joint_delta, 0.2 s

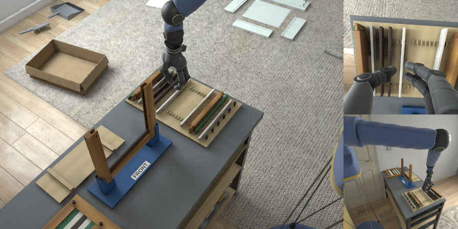R joints 85 31 -127 79 -49 3 -32, 823 -249 93, 0 0 -100, -99 13 0, 18, tips 0 -21 176, 15 20 178, -15 20 178. Torso joints 920. Base. Camera 263 712 1189, 33 -55 -76, -87 -49 -2

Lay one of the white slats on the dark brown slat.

R495512503502500496489499t500500500i500500500m500501500 B500500500
